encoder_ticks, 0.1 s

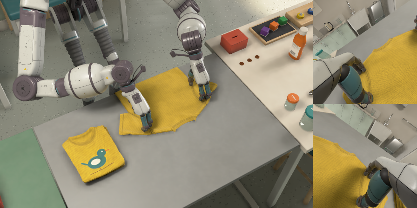R joints 64 31 -50 115 20 -91 55, 681 -71 24, -6 0 -100, 100 -3 -6, 76, tips 22 10 154, 30 107 155, 6 107 154. L joints 47 37 -23 116 27 -85 31, 680 241 24, -7 1 -100, -100 3 7, 77, tips 21 -10 153, 30 -107 154, 6 -107 154. Torso joints 420. Base. Camera 1600 -558 1432, -53 33 -78, 53 85 -1
2772,2406,1484,3352,2279,1009,2677,76,22,10,154,30,107,155,6,107,154,2586,2474,1786,3370,2358,1079,2405,77,21,-10,153,30,-107,154,6,-107,154,420,0,0,2048

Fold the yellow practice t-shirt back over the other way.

2778,2400,1487,3333,2284,1015,2669,78,22,10,154,30,108,154,5,108,155,2598,2468,1783,3351,2361,1080,2398,76,22,-10,153,30,-106,154,6,-107,155,420,0,0,2048
